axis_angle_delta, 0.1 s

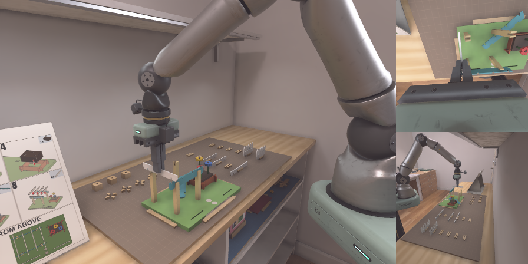R 533 -130 947, 0 0 -100, -74 -67 0, 2. Base. Camera 521 447 1202, -15 -95 -27, -99 15 0

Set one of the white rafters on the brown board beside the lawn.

position: 0.5 0.5 0.4; gripper: 0.0
base: 0.0 0.0 0.0
